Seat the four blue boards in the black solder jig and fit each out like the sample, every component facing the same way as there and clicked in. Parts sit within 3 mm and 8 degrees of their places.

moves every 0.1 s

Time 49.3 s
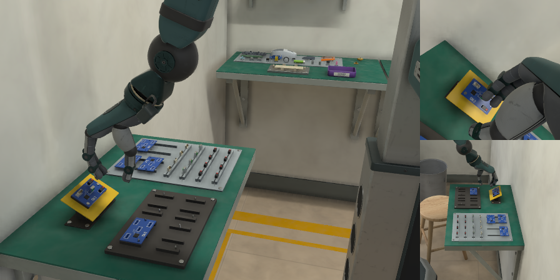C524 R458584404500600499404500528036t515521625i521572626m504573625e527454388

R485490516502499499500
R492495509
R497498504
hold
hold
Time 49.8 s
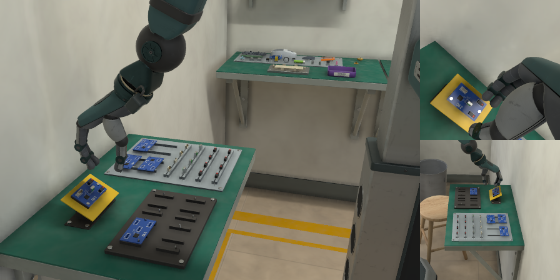C524 R455582407500600501404500528036t515521625i521572626m504573625e527454389

B499500500
B494500500
B483500500
B470500500
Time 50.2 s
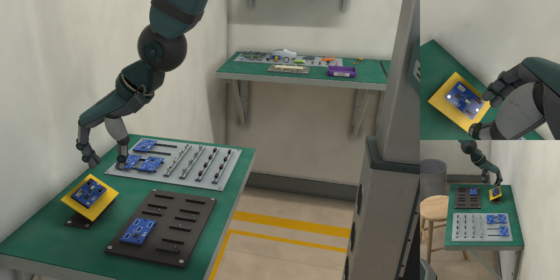C524 R455582409500600501404500528036t515521625i521572626m504573625e528454392

B458500500
B448500500
B441500500
B436500500
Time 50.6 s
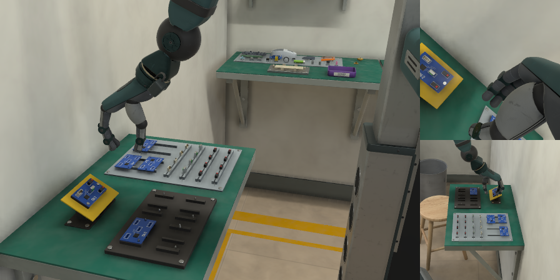C524 R461582430500600501404500528036t515521625i521572626m504573625e534454412

B433500500
B433500500
B436500500
B441500500
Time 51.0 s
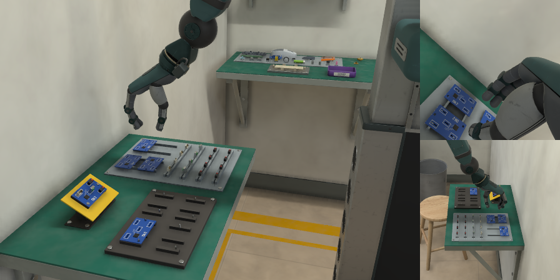C524 R469582457500600501404500528036t515521625i521572626m504573625e541454439

B448500500
B458500500
B470500500
B483500500
